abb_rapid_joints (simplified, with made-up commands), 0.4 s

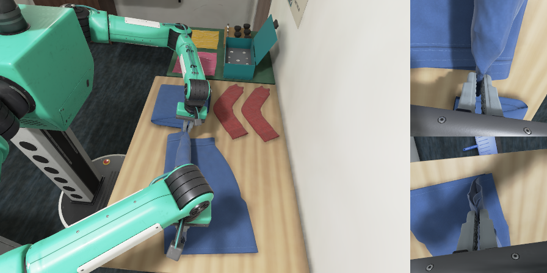R joints 92 62 -89 97 -85 98 -60, 572 -397 217, -11 -1 -99, -99 -10 11, 5. L joints 76 22 -85 97 88 -94 -10, 520 26 105, -20 -1 -98, -97 -9 20, 8. Torso joints 637. Base. Camera 630 -578 804, -4 63 -77, 100 9 3
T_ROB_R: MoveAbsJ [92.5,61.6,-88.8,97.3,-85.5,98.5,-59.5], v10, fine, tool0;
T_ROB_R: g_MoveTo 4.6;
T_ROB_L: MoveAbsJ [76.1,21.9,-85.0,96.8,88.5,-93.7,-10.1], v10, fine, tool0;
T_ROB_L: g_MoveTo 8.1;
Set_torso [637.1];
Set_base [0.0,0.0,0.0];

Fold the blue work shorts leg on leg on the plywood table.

T_ROB_R: MoveAbsJ [89.6,56.3,-89.9,89.0,-87.2,96.6,-63.0], v150, fine, tool0;
T_ROB_R: g_MoveTo 0.0;
T_ROB_L: MoveAbsJ [74.2,20.1,-85.1,88.1,89.6,-93.5,-17.1], v100, fine, tool0;
T_ROB_L: g_MoveTo 4.3;
Set_base [-0.2,0.0,0.0];
